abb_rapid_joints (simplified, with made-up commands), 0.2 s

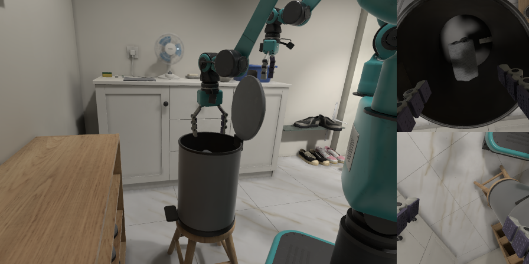R joints 22 18 134 0 90 -22, 444 -342 876, 0 0 -100, 0 100 0, 116. L joints -18 57 150 2 91 -25, 555 -8 681, -3 -4 -100, 69 72 -5, 98. Torso joints 79. Camera 184 744 941, 46 -83 -30, -87 -50 4
T_ROB_R: MoveAbsJ [21.6,17.9,134.4,0.0,89.9,-21.6], v10, fine, tool0;
T_ROB_R: g_MoveTo 116.0;
T_ROB_L: MoveAbsJ [-18.3,56.6,149.9,2.5,91.0,-25.2], v10, fine, tool0;
T_ROB_L: g_MoveTo 98.1;
Set_torso [78.9];

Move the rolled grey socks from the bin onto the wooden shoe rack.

T_ROB_L: MoveAbsJ [-18.6,62.4,153.0,2.7,91.5,-25.5], v150, fine, tool0;
T_ROB_L: g_MoveTo 95.1;
